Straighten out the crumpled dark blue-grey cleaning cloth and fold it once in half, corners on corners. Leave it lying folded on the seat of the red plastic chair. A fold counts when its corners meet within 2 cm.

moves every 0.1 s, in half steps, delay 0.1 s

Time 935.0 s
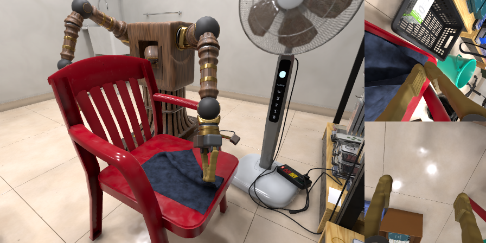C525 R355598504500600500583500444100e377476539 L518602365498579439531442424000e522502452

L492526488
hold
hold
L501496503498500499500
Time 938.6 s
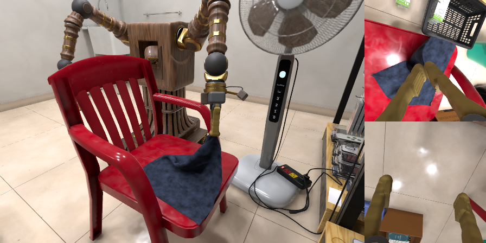C525 R355598504500600500583500444100e377476539 L525575391499593464498464407000e532469465

hold
hold
hold
hold
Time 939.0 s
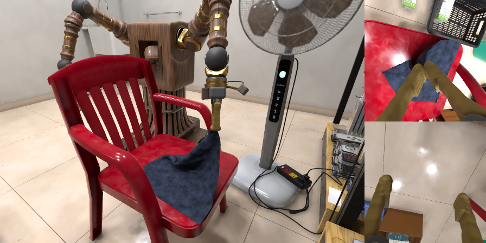C525 R355598504500600500583500444100e377476539 L526574394500594467495467406000e533466467

hold
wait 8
L502498507
L502504522
L503510542
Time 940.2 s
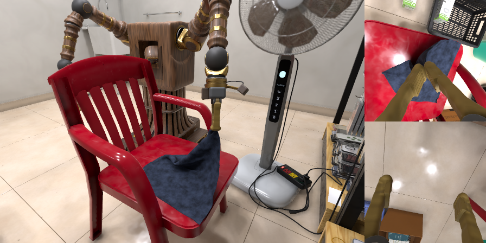C525 R355598504500600500583500444100e377476539 L526574394500594467495467406000e533466467

L504516555
L506518562
L505518564
L504518566
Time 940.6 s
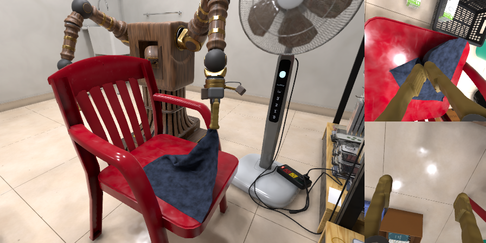C525 R355598504500600500583500444100e377476539 L526576402500594467495467406000e532464468

L504520566
L505518564
L503512546
L503506529
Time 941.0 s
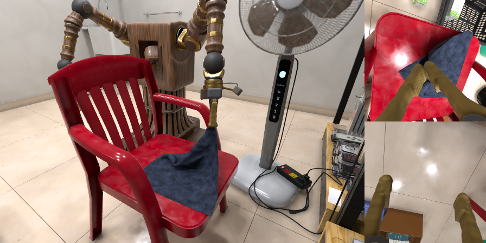C525 R355598504500600500583500444100e377476539 L526580412500594467495467406000e530461470

hold
hold
hold
hold
hold
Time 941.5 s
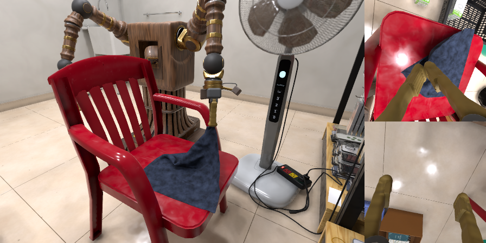C525 R355598504500600500583500444100e377476539 L527580414500594467495467406000e529461470

hold
hold
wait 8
L512492475497498501500
L522488449493496502500
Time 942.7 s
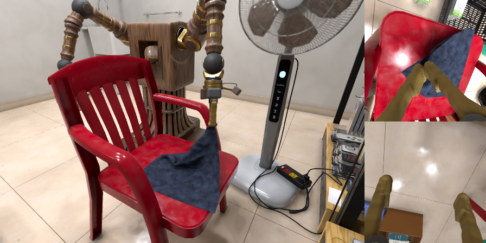C525 R355598504500600500583500444100e377476539 L527580414500594467495467406000e529461470

L530482428490494503500
L533482423490494505500
L532482420488492504500
L530484419487492506500
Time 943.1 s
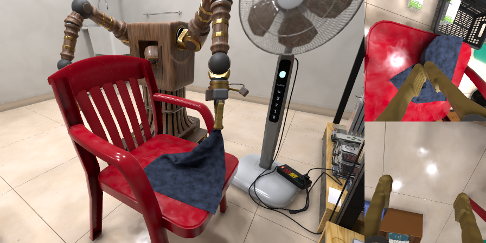C525 R355598504500600500583500444100e377476539 L531578403499593463498463407000e534463469

L528486419485490505500
L525490420483488506500
L520498422480488507500
L512506427480486507500
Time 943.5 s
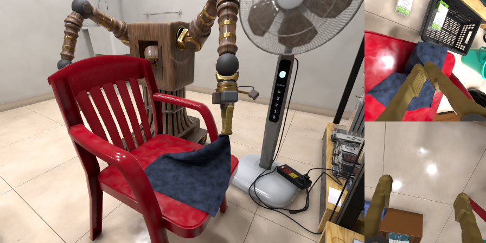C525 R355598504500600500583500444100e377476539 L535576390499590456505456410000e539469467

L500520435480486507500
L487534441480488507500
L478544446480488507500
L475548449480488507500
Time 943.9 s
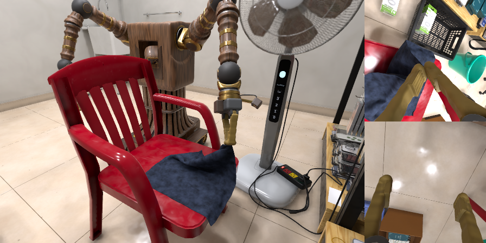C525 R355598504500600500583500444100e377476539 L534580379499585447513448416000e538476463

L474550451480488507500
L474550451480488507500
L475552454481488505500
L475552456483490506500
